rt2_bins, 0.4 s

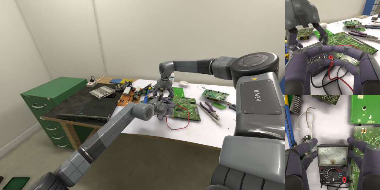R 666 -602 38, 15 -15 -98, -70 -72 0, 87, tips 22 -53 176, 22 53 176, -22 56 176, -22 -56 176. L 535 -525 77, 23 -92 -32, -97 -22 -9, 0, tips 22 9 155, 22 -7 155, -22 -13 156, -22 11 156. Camera 126 -50 505, 72 -47 -51, -55 -84 0

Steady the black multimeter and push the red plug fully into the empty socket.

0 123 132 127 128 128 128 107 128 128 128 128 128 128 128 126 129 128 130 128 128 128 128 128 128 128 255 128 128 128 128 128 128 128 128 128 128 128 128
